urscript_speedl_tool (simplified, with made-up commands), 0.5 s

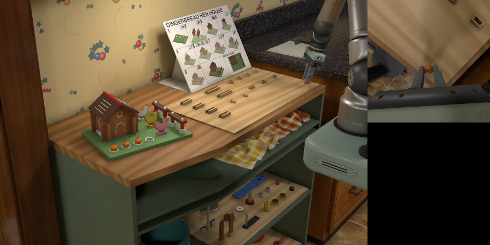R 494 706 1906, -21 98 -2, -7 0 100, 20. Base. Camera 748, 0 43 90, 100 1 0

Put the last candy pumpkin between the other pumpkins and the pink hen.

speedl(in_tool([0.009, -0.003, -0.017, 0.00, 0.00, 0.00]), a=5)
rq_move(223)
set_base([0.000, 0.000, 0.000])
